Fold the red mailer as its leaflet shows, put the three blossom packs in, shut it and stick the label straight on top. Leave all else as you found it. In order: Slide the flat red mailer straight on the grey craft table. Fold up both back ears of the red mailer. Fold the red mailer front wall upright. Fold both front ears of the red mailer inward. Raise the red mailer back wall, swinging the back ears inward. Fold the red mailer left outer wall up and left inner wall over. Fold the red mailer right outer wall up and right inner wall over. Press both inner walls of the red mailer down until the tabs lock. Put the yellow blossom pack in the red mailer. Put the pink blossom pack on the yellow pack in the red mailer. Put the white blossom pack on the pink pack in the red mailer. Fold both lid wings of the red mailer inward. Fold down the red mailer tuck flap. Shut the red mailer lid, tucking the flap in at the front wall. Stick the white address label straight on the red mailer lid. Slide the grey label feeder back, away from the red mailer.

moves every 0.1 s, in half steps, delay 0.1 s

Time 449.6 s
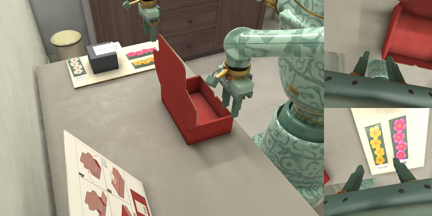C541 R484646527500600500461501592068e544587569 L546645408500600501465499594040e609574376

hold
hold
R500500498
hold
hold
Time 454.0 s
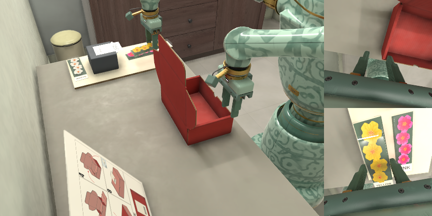C541 R486654528500600500454500589054e544592571 L546645408500600501465499594040e609574376

R562460418500442500500
R571484403500436500500
R569496397500436500500e490482458
R566500394500436500500e486480443
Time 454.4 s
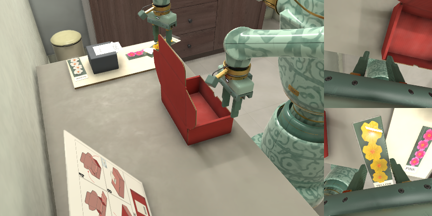C541 R499646510500600500421500562054e544586568 L546645408500600501465499594040e609574376

R564500392500436500500
R562500390500436500500
R557502387500436500500
R549506384498438500500
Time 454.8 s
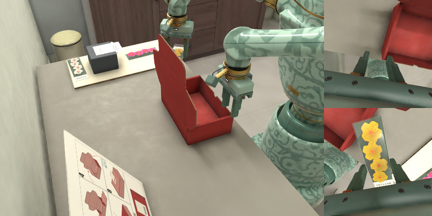C541 R513647484499600501401499513054e541582550 L546645408500600501465499594040e609574376

R543510383498438500500
R539512382500436500500
R537510382500450500500
R537510382498472500500
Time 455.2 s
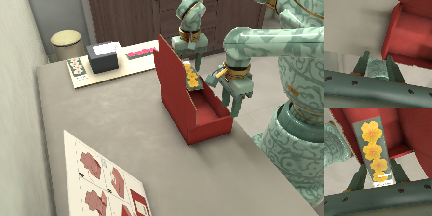C541 R521649461500600501404500473054e540582534 L546645408500600501465499594040e609574376

R533510396
R526508419
R516504448
hold
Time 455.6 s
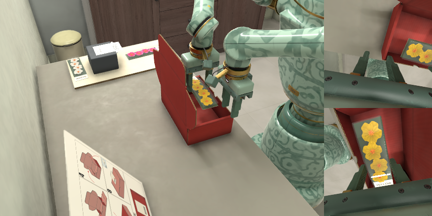C541 R527651441500600501406500465054e543585513 L546645408500600501465499594040e609574376

R503500496
hold
R500498500
hold
hold
